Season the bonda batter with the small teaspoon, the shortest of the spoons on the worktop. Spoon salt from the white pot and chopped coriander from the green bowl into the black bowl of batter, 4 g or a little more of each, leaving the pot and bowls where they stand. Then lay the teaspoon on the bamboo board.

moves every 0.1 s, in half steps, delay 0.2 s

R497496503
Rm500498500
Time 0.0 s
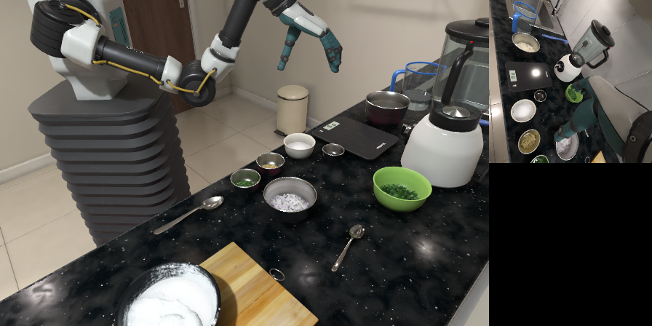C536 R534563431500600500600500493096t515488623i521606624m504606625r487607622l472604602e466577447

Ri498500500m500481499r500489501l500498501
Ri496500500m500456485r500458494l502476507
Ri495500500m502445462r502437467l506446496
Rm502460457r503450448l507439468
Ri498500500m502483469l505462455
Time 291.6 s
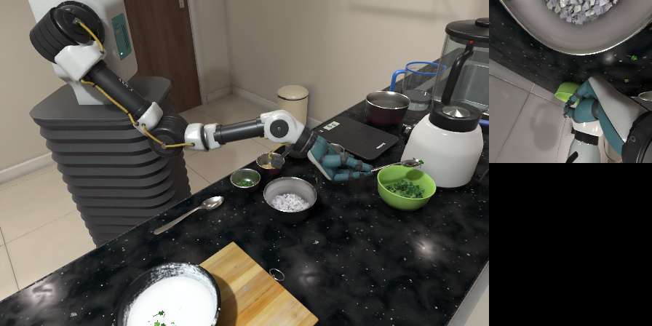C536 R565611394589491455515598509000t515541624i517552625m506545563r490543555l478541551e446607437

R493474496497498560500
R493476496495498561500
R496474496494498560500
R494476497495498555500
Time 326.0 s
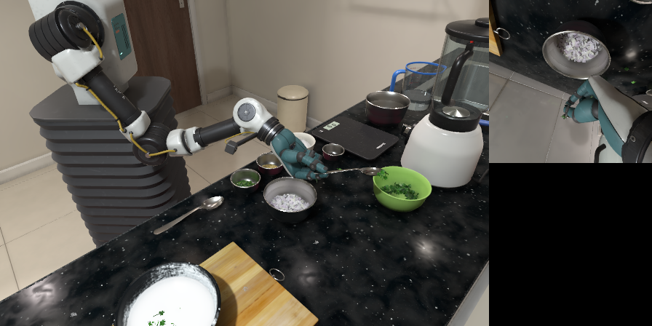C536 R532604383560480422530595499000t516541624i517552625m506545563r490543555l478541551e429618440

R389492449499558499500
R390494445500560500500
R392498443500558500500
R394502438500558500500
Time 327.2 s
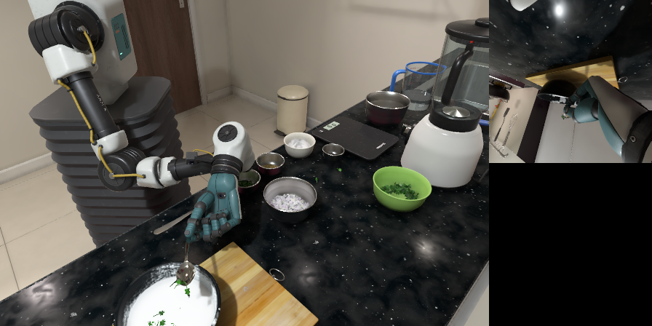C536 R470609343454486413525593472000t516541624i517552625m506545563r490543555l478541551e418615407

R506498500500502421500t503521491
R510496501498500419500
R510494501498500419500
R507492501498500419500
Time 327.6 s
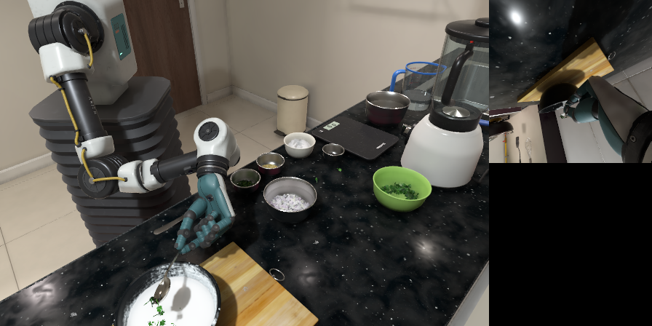C536 R470611342450513415568567470000t515541624i517552625m506545563r490543555l478541551e409614400

R503490503498500419500
R500488503497500418500
R500488503498500419500
R500490503498498422500
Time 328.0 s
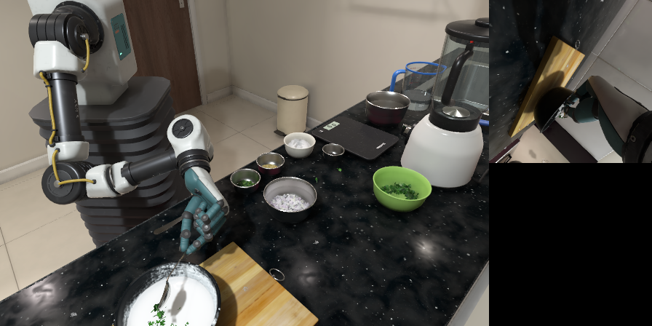C536 R472610342464537414593520470000t515541624i517552625m506545563r490543555l478541551e392608389

R500492503497498429500
R502494504498500455500
hold
hold
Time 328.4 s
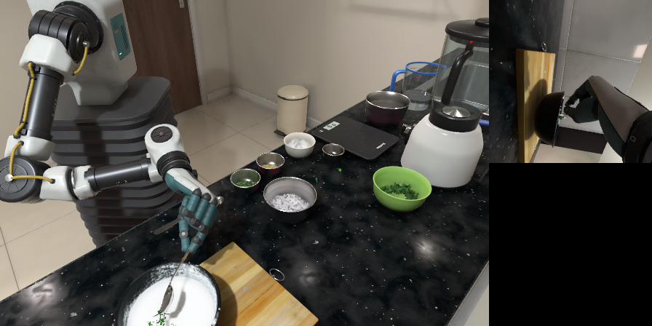C536 R472610342485548414593477471000t515541624i517552625m506545563r490543555l478541551e379598380

R501498501500500500500
hold
hold
hold
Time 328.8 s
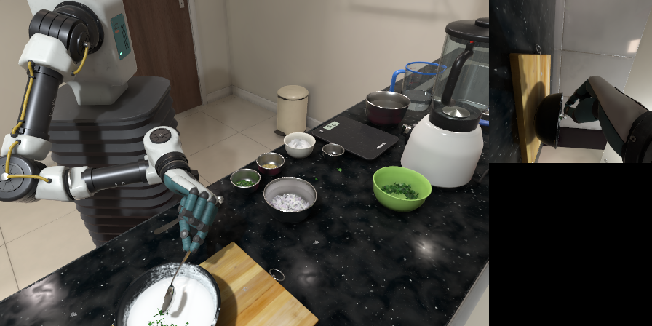C536 R473610342486549414592475471000t515541624i517552625m506545563r490543555l478541551e378598380

hold
hold
hold
hold
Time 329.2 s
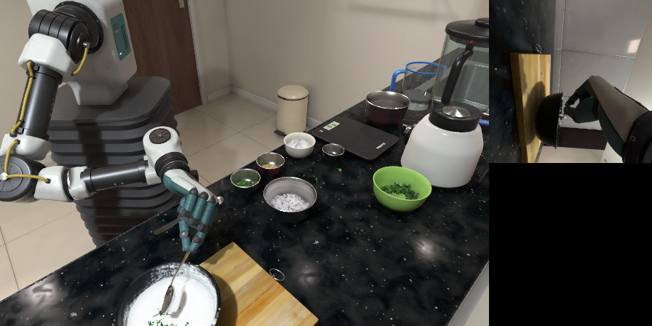C536 R473610342486549414592475471000t515541624i517552625m506545563r490543555l478541551e379598380

hold
hold
hold
hold
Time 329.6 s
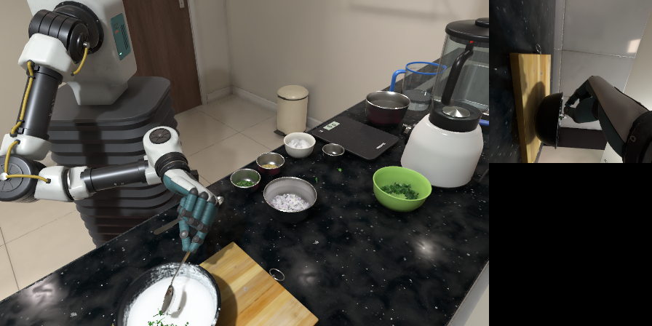C536 R473610342486549414592475471000t515541624i517552625m506545563r490543555l478541551e379598380

hold
hold
R496490502499500472500
R492482500499500445500
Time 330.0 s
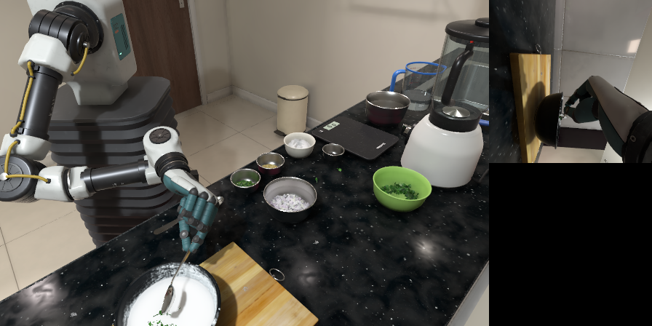C536 R473610342486549414592475471000t515541624i517552625m506545563r490543555l478541551e379598380

R490480502500498429500
R490478502503498423500
R487476502505500418500
R490478502507502428500
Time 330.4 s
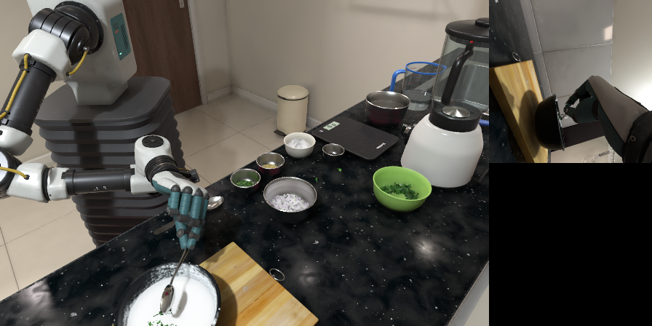C536 R471607342509551414573438471000t515541624i517552625m506545563r490543555l478541551e372586372

R496486502505502456500
R503496503501500496500
R509506503496500543500
R513514504492498574500
